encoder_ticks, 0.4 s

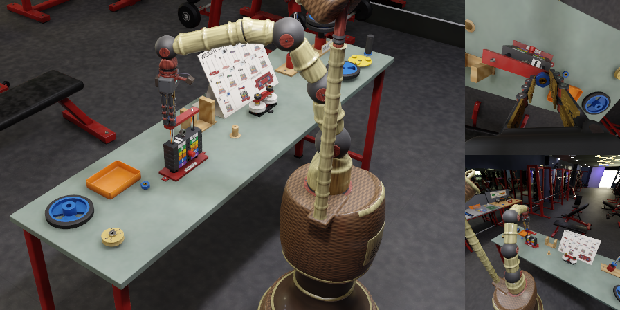R joints -25 13 12 81 0 74 5, 573 248 253, 0 0 -100, -33 94 0, 30. Torso joints 97. Base. Camera -687 1802 1463, 44 -69 -57, -84 -54 1
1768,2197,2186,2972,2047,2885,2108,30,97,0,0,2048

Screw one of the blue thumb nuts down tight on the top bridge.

1769,2195,2190,2971,2049,2885,2691,25,97,0,0,2048
